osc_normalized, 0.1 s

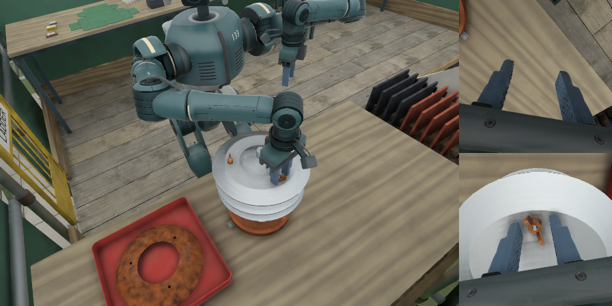R 562 -103 277, 0 0 -100, 15 -99 0, 33. L 285 159 327, 0 -1 -100, -54 84 -1, 50. Base. Camera 871 -412 829, -60 33 -73, 54 84 -7

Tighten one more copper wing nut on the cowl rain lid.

[0.000, 0.000, 0.000, 0.000, 0.000, 0.000, 0.40, 0.000, 0.000, 0.000, 0.000, 0.000, 0.000, 0.09, 0.000, 0.000, 0.000]
